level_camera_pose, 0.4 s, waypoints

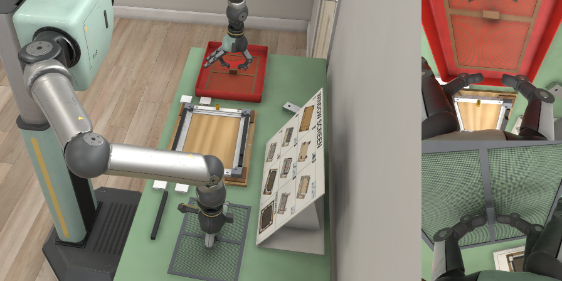R 6 1170 822, 3 99 14, 20 -14 97, 13, tips 0 -17 129, 23 103 129, 0 14 131, -23 102 129. L 85 1087 1521, -2 100 0, 99 2 -16, 28, tips 0 25 129, 23 -103 129, 0 -21 131, -23 -103 129. Base. Camera 2025, 0 69 72, 100 0 0
R501793455503599514520486597013t500500500i500500500m500500500r500500500 L521772630498600500599502484028t500500500i500500500m500500500r500500500 B500500500

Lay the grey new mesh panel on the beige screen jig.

R501792455502599513520487597000t500501499m500496498r500500501 L521772621500600500599500484026t500499500i500500499m500500499r500500501
